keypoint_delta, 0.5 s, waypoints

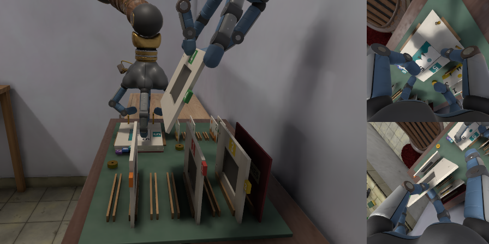R 25 34 462, -42 91 -6, 90 42 11, 0, tips 0 -10 177, 121 0 176, 0 9 178, -116 0 177. L -99 270 727, -1 100 -1, -8 0 100, 103, tips 0 57 179, 34 0 132, 0 -65 179, -35 0 132. Base. Camera 1217, 2 34 94, 100 -5 0

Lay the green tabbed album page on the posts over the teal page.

R499499500501501499501500499t500521486i500500500m500473481r500500500 L430467476633460513553502523t500500500i500500500m500501500r500500500 B500500500
